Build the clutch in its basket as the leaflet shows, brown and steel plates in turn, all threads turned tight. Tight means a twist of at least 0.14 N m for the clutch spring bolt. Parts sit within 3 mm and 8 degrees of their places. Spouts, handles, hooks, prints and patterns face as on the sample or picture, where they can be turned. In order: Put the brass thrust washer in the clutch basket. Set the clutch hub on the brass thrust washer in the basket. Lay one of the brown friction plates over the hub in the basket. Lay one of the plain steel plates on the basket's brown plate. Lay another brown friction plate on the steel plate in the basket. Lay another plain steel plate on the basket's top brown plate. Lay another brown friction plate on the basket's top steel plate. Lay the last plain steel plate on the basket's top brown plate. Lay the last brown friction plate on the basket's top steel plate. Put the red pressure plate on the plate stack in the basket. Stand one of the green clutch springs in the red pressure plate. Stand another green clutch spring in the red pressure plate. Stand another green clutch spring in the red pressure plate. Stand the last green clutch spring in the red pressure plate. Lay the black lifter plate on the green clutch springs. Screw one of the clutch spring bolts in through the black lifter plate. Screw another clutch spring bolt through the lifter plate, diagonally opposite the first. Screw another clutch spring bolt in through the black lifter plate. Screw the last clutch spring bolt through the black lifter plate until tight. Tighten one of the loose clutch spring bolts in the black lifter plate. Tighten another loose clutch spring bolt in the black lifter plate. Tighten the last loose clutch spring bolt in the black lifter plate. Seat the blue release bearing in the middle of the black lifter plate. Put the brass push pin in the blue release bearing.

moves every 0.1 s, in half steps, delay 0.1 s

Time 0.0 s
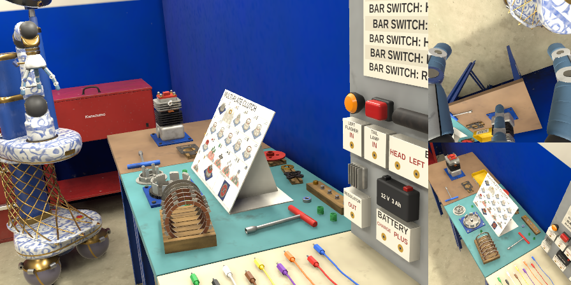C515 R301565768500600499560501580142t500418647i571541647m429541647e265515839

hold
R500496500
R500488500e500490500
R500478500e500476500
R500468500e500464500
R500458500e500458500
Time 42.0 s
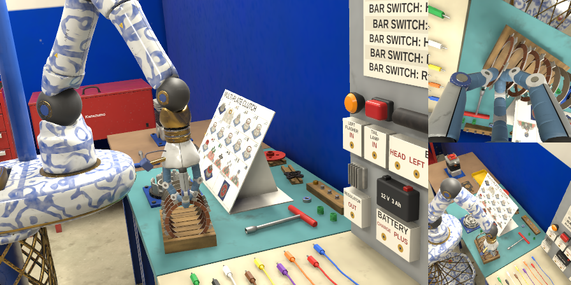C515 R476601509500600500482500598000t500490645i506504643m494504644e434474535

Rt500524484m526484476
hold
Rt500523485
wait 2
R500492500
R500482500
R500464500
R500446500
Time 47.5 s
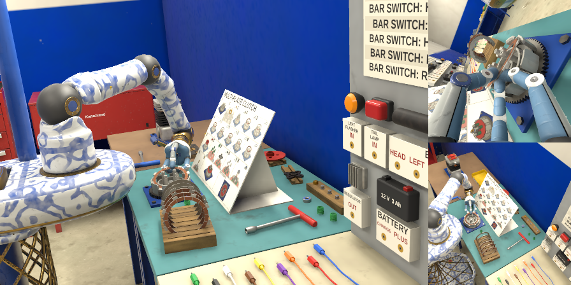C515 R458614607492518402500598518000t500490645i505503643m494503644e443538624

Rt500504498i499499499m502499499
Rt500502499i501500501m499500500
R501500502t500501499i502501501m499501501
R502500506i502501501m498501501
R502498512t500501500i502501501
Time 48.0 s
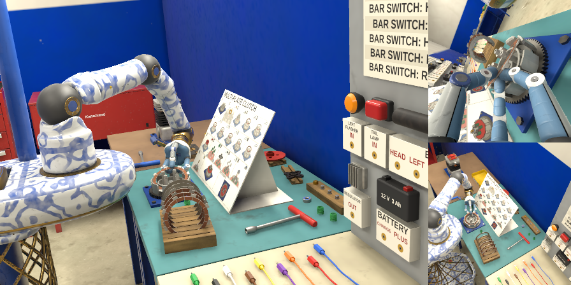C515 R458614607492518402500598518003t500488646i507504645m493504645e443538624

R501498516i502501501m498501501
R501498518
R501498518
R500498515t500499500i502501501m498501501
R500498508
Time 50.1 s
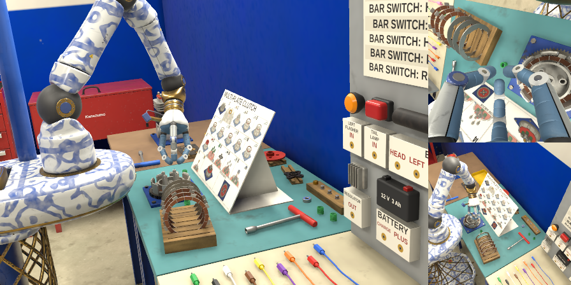C515 R464597578500581441491559580013t500485646i513507647m487507647e437479581

R513466402557494502500
R514470408553492503500
R516478414549492502500
R512496430537494499500
R509510447527496500500
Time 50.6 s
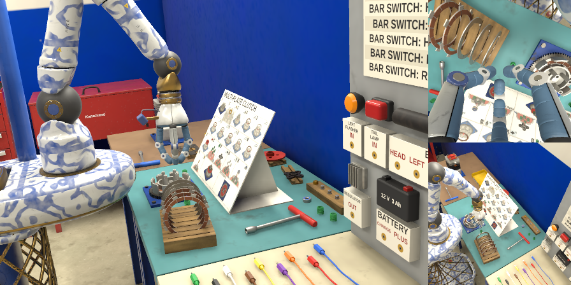C515 R467590555499599486485514598013t500485646i513507647m487507647e417466555

R505516469516496499500
R502516487
R499510496
R500504500
hold
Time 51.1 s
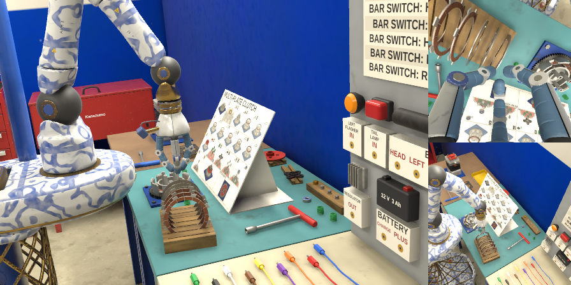C515 R468593548500600500482500598013t500485646i513507647m487507647e419466550

hold
R501506502501500502500
R501514502
R502524501
R502530501
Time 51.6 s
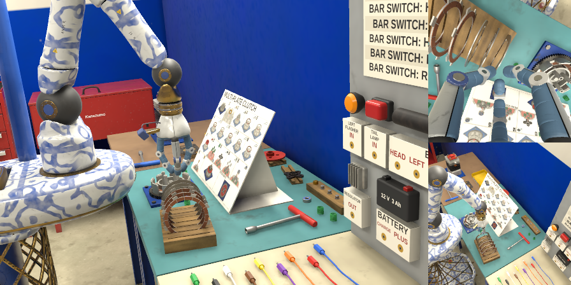C515 R468595548499600500482500598013t500485646i513507647m487507647e421467550

R501530502
R500526500t500502500i498499500m503499500
R500518500t500503499i496498498m504498498
R500512500t500508496i489494494m511494494
Rt500501500i498499499m502499499
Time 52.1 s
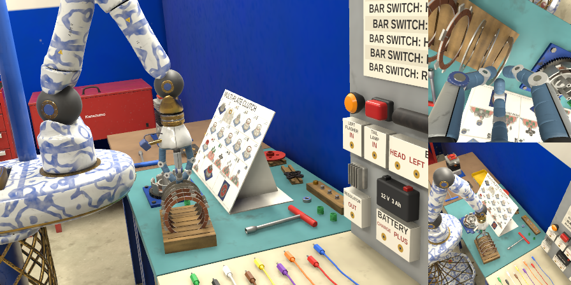C515 R469602548499600500482500598010t500487646i511507647m489506646e428469549

Rt500504498i494496497m506497497
Rt500509496i490494494m510494495
Rt500517490i481488485m519489486
Rt500523485i474485477m526485477
Rt500522485i474485476m526485476
Rt500522485i473485476
Rm526485477
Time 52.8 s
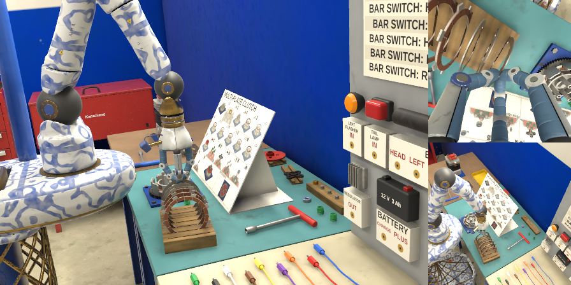C515 R469602548500600500482500598000t500492644i505503643m495503643e429470549

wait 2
R500492500
R500482500
R500464500
R500446500
R502426499
R502414499
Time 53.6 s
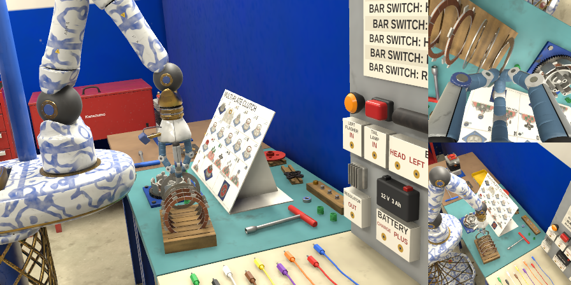C515 R469596548500600500482500598000t500492644i505503643m495503643e422467550

R501410504498500501500
R499414511496500501500
R497438524488502502500
R494466537479504500500
R493498552469504501500
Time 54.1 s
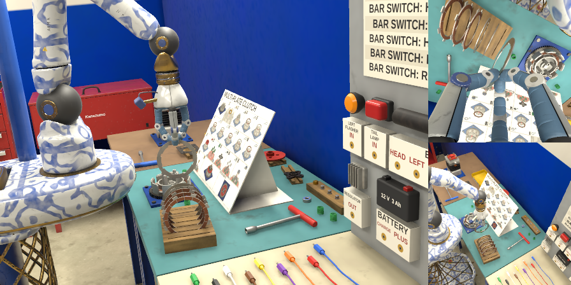C515 R468575551500600496483504598000t500492644i505503643m495503643e404463554

R489518562463506501500
R488530566460506499500
R489534568462506499500
R489534568462506499500
R489534568460506497500
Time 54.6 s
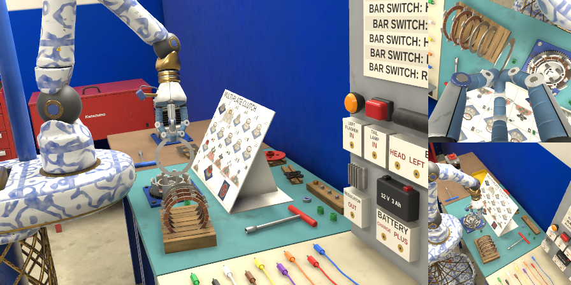C515 R466578565500593464488536593000t500492644i505503643m495503643e414465558

R489534568460506497500
R487534567460506497500
R488534564460506497500
R488536566460506497500
R488536566460506497500
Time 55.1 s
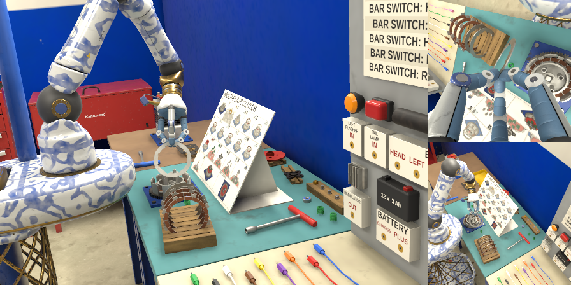C515 R463586582499574433493567574000t500492644i505503643m495503643e439479577

R488536564460506497500
R488536564460506497500
R490536564460506497500
R489536562462506499500
R490538557462506499500
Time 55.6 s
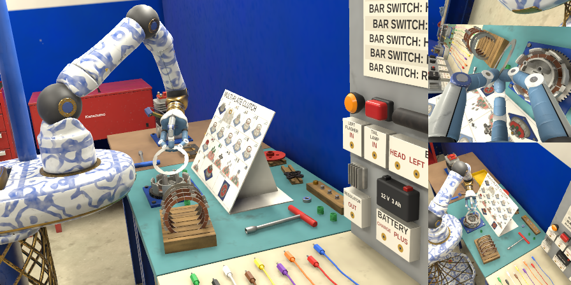C515 R460595599495545411499589546000t500492644i505503643m495503643e449505604

R492542542468504499500
R493544525477502499500e480586552
R496534507487500498500e477552536
R498522499494500500500e484528522
R501512498e492510509
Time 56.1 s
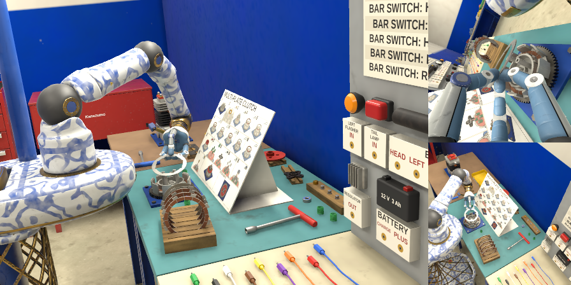C515 R458604608492522403501598522000t500492644i505503643m495503643e446529619

R501504498
hold
hold
R500504500
R499510498
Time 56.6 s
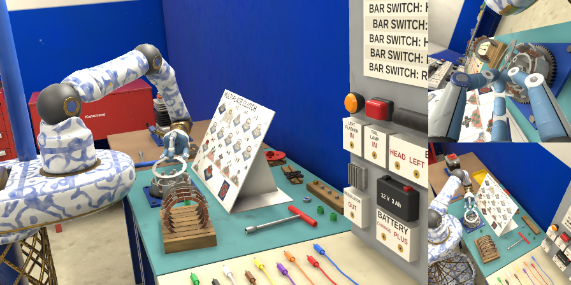C515 R458606608492521403501598521000t500492644i505503643m495503643e445530621

R500520494501502498500
R500526492
R500528492
R501524496
R499518498
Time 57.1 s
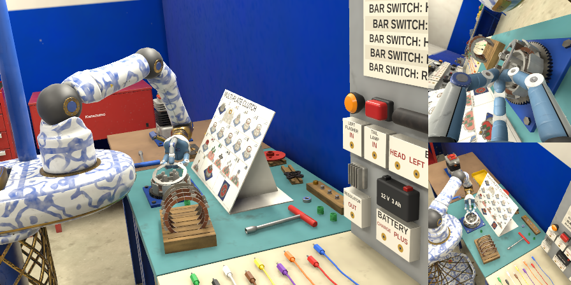C515 R458611607491522403502598522000t500492644i505503643m495503643e446534621

R500512500
R501506502
R501502504t500520487i476486480m524486480
Rt500514492i482489487m517490487
Rt500510495i487492492m512493492
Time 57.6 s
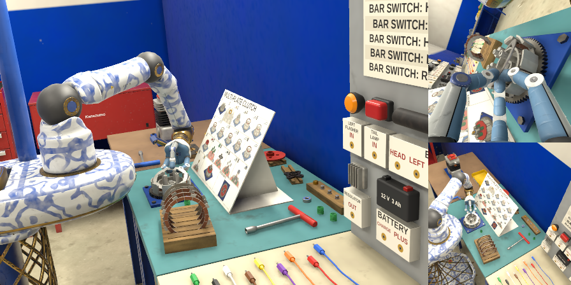C515 R458614607491522403502598522000t500492644i505503643m495503643e446537621

Rt500508496i490494494m509495494
Rt500506497i493496496m506496496
Rt500504498i496498498m504498498
Rt500502499i498499499m502499499
R500500506t500500499i501500500m500500501
